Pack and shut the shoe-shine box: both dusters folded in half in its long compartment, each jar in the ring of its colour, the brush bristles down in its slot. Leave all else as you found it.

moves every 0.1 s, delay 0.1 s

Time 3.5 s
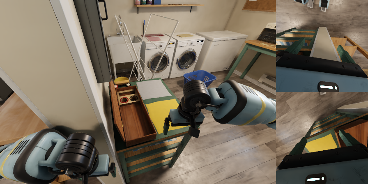C540 R548610314500600499400500492110e622563290 L468625279501600500400501493110e392585273 E496540

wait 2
B499497502
B498494504
B498492506
B497489508
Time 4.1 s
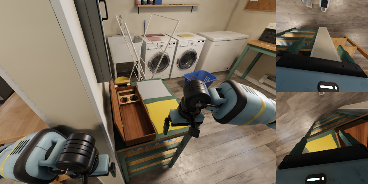C540 R548610314500600499400500492110e621563290 L468625279501600500400501493110e392585273 E496540

B496487510
B495484512
B495482513
B494479515
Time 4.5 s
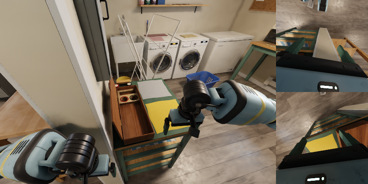C540 R548610314500600499400500492110e622563290 L468625279501600500400501493110e392585273 E496540

B494477517
B493475519
B492473520
B492471521
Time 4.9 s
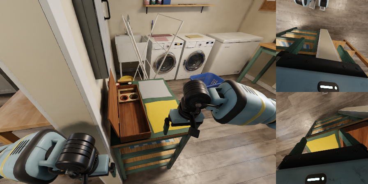C540 R548610314500600499400500492110e621563290 L468625279501600500400501493110e391585274 E496540

B492470522
B491468524
B491466525
B490465525
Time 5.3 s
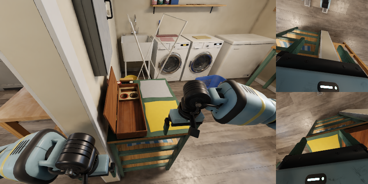C540 R548610314500600499400500492110e622563290 L468625279501600500400501493110e392585273 E496540

B490464526
B490463528
B490463528
B490462528
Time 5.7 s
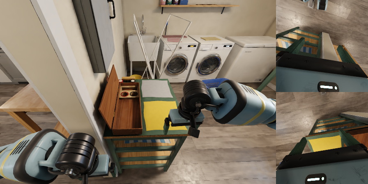C540 R548610314500600499400500492110e620563290 L468625279501600500400501493110e390585274 E496540

B489461529
B489460529
B489460529
B490461529
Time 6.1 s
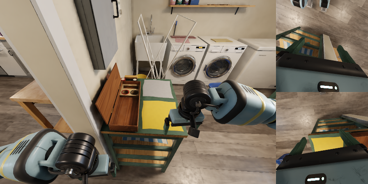C540 R548610314500600499400500492110e621563291 L468625279501600500400501493110e392585273 E496540

B490461529
B489461528
B489462528
B490463528
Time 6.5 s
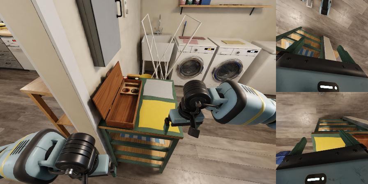C540 R548610314500600499400500492110e621563290 L468625279501600500400501493110e392585273 E496540

B490464526
B490465526
B491466525
B492468524
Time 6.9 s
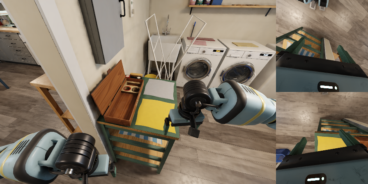C540 R548610314500600499400500492110e620563290 L468625279501600500400501493110e390585274 E496540

B492470522
B492472521
B492473520
B493475518
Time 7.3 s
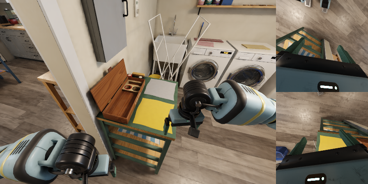C540 R548610314500600499400500492110e621563290 L468625279501600500400501493110e391585274 E496540

B494477516
B494480515
B494482514
B495484512
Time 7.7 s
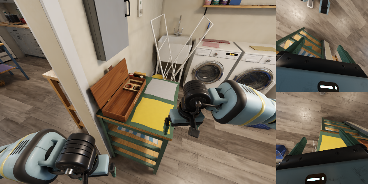C540 R548610314500600499400500492110e621563290 L468625279501600500400501493110e391585273 E496540

B496487509
B497490507
B498492506
B499495504
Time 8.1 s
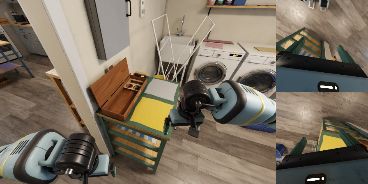C540 R548610314500600499400500492110e621563290 L468625279500600500400500493110e391585273 E496540

B499498502
B500499501
B501497502
B501495504
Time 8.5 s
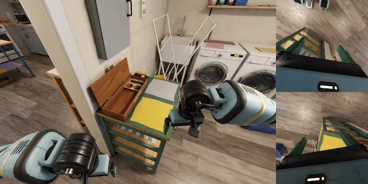C540 R548610314500600499400500492110e622563290 L468625279501600500400501493110e392585273 E496540

B501492506
B501489507
B502487509
B502485511
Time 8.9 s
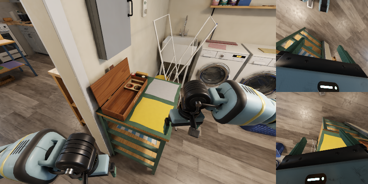C540 R548610314500600499400500492110e621563290 L468625279501600500400501493110e391585273 E496540

B503482513
B503480515
B504478516
B504476517
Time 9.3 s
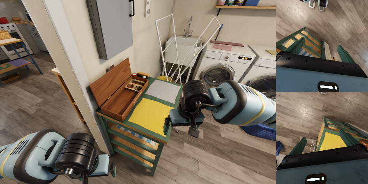C540 R548610314500600499400500492110e622563290 L468625279501600500400501493110e392585273 E496540

B504474519
B505472521
B505470522
B505468523
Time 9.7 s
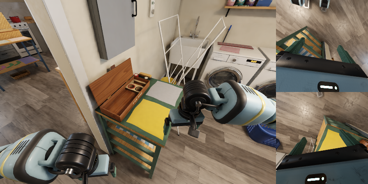C540 R548610314500600499400500492110e621563289 L468625279501600500400501493110e391585273 E496540

B505467524
B506466525
B506464526
B506464526
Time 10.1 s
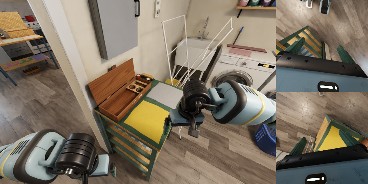C540 R548610314500600499400500492110e620563289 L468625279501600500400501493110e390585273 E496540

B506463527
B507462527
B507461528
B507461528
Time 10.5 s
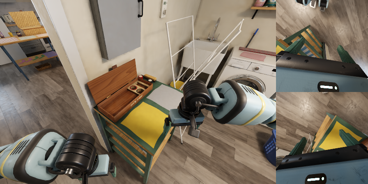C540 R548610314500600499400500492110e620563289 L468625279501600500400501493110e390585273 E496540

B506461528
B506462528
B507462528
B507461529
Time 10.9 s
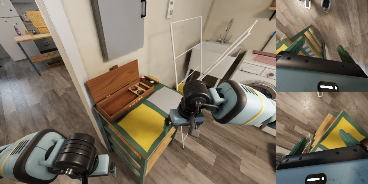C540 R548610314500600499400500492110e620563289 L468625279501600500400501493110e390585273 E496540

B507462528
B506463527
B506463526
B506464526
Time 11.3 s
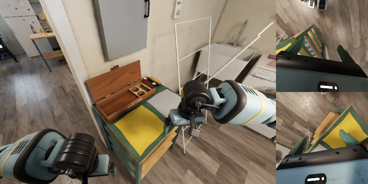C540 R548610314500600499400500492110e622563290 L468625279501600500400501493110e392585273 E496540

B506466525
B506467524
B505468524
B505470522
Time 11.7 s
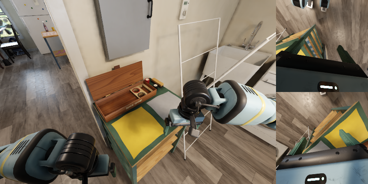C540 R548610314500600499400500492110e620563289 L468625279501600500400501493110e390585273 E496540

B505472520
B504473519
B504475518
B504477517
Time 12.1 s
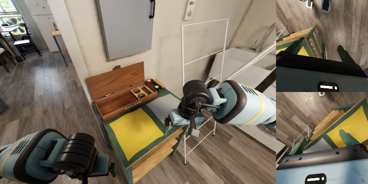C540 R548610314500600499400500492110e621563289 L468625279501600500400501493110e391585273 E496540

B503480515
B503482513
B502484511
B502486510
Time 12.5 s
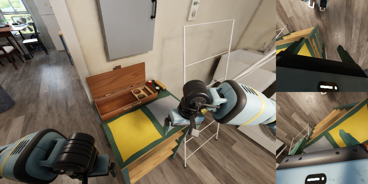C540 R548610314500600499400500492110e621563290 L468625279501600500400501493110e391585273 E496540

B502489508
B501492506
B501495504
B501497503
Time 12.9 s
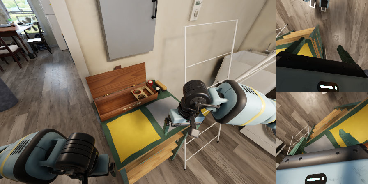C540 R548610314500600499400500492110e621563290 L468625279500600500400500493110e391585272 E496540

hold
hold
hold
R496499504500504500460 L501497506500493500460e499493504
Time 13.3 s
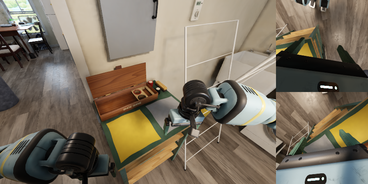C540 R548610314500600499400500492110e621563290 L468625279501600500400501493110e392585272 E496540

R492497509500508501460 L502494512500486499460e499485509
R489496514499511501460 L502491518500480499460e498480512
R487496516499513501460 L502489521500476499460e500484511
R486495518500514501468 L503487522501474499474e503491507
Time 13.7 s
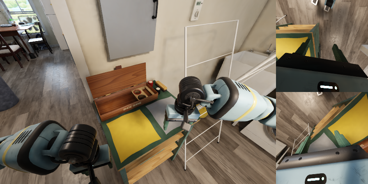C540 R544608318499600498400499506073e618563293 L468622285501600500405501469070e391580276 E496540

R486495518500515501500 L503488522501474498500e504496505
R486495517499515501500 L503489522500474498500e504497505
R486496516499515501500 L503489522500474498500e503491508
R486495517500514501500 L503488522500475499500e502484509
